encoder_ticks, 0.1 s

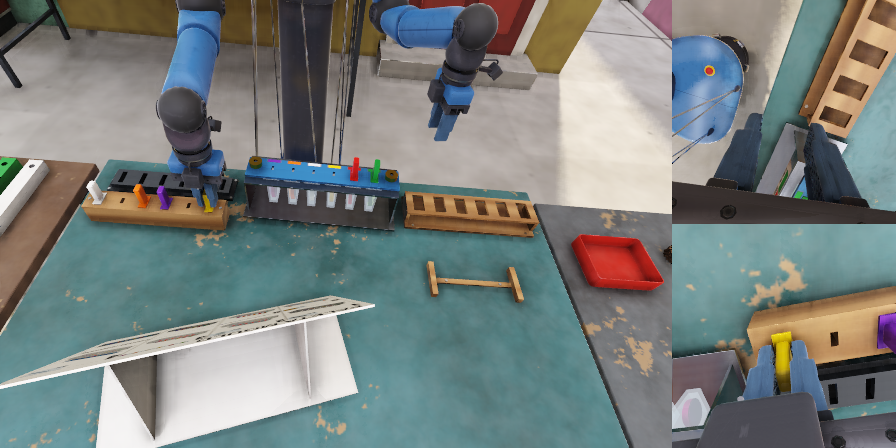R joints -7 18 71 0 -89 7, 541 -159 80, 0 0 -100, 0 -100 0, 15. L joints 23 -3 118 0 -115 -104, 376 340 189, 0 0 -100, 99 16 0, 38. Torso joints 815. Base. Camera 1072 85 692, -62 5 -78, -3 100 8
1968,2252,2857,2048,1035,2130,15,2307,2012,3386,2047,745,869,38,815,0,0,2048

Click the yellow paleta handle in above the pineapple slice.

1968,2247,2917,2048,981,2130,6,2307,2011,3387,2047,745,868,38,815,0,0,2048
